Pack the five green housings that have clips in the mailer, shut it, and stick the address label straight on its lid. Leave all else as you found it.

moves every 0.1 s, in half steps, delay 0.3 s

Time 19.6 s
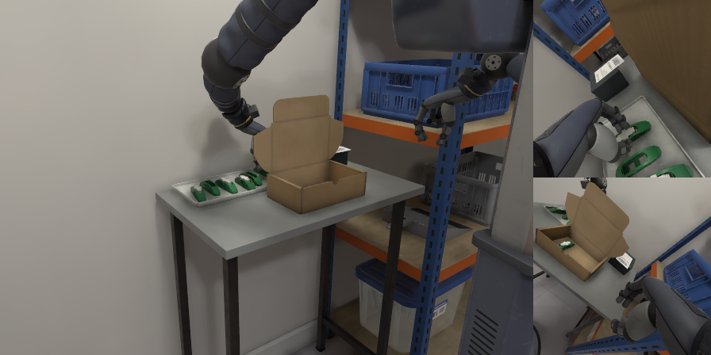C519 R599562494495600507436491576028t515525624i524568625m506568625r490540566l479539559e670532414 L497589529502600496417499444017t515470624i523438625m507438625r490460561l479461555e479515446

L469382447e438448443
L469382447i500505499r499499498l500499499
L474384440
L482392430
L503414414500500500500r500498499l500499499
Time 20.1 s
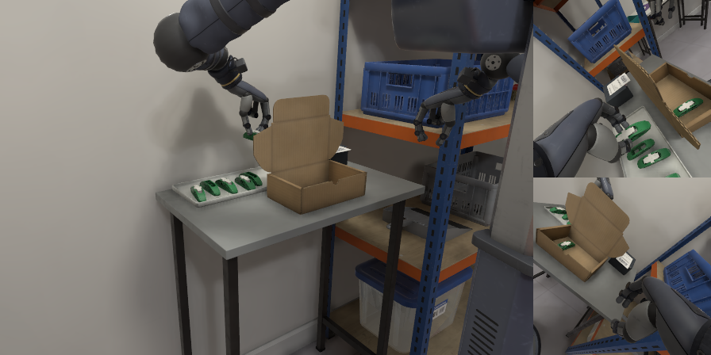C519 R599562493495600507436491576028t515525624i524568625m506568625r490540566l479539559e670532414 L490559517502600496417500444017t515470624i523438625m506439625r491459558l479460553e462505430

L528442396502500502500
L553478389504498501500
L571508396504498501500
L586544430502498502500e497488456
L592572469502500502500
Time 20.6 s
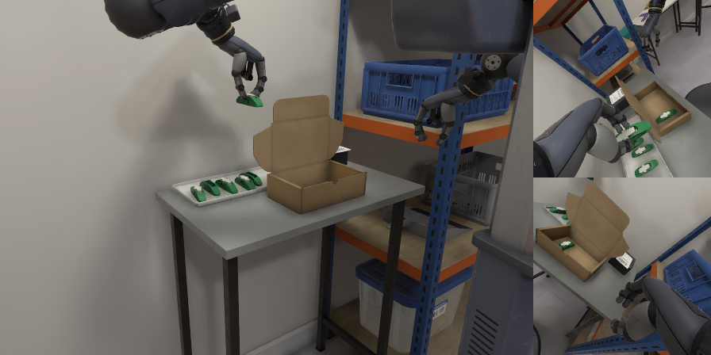C519 R599562494495600507436491576028t515525624i524568625m506568625r490540566l479539559e670532414 L490534496501600497417500444017t515470624i524438625m506439625r490457556l478458551e451491409

L586588513502500502500
L578594541502500502500
L572596553502500502500
L568592552
L553574542502500502500
